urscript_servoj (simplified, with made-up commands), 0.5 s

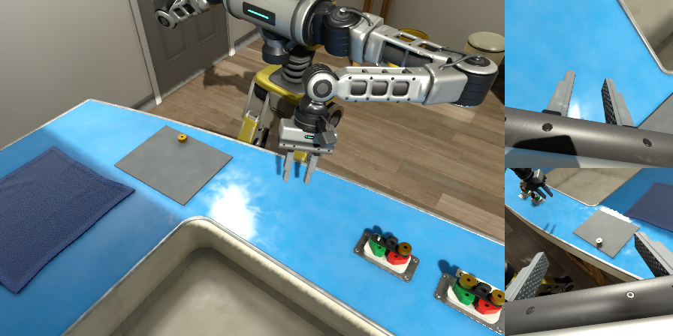R joints 8 57 58 138 -51 92 -3, 250 -246 323, 46 77 -44, 86 -50 2, 110. L joints 76 91 -71 135 -102 83 90, 349 347 108, 31 7 -95, 68 -71 17, 35. Torso joints 395. Base. Camera 784 671 688, -48 -51 -72, -71 70 -3
right: servoj([0.1357, 1.0033, 1.0096, 2.4116, -0.8922, 1.6135, -0.0544])
right: rq_move(0)
left: servoj([1.3184, 1.5840, -1.2474, 2.3584, -1.7871, 1.4442, 1.5697])
left: rq_move(173)
set_torso([0.395])
set_base([0.000, 0.000, 0.0000])

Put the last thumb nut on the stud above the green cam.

right: servoj([0.1363, 1.0083, 1.0091, 2.4081, -0.8901, 1.6109, -0.0544])
left: servoj([1.4466, 1.1071, -1.3577, 2.3853, -1.8533, 1.6432, 1.9765])
set_torso([0.394])
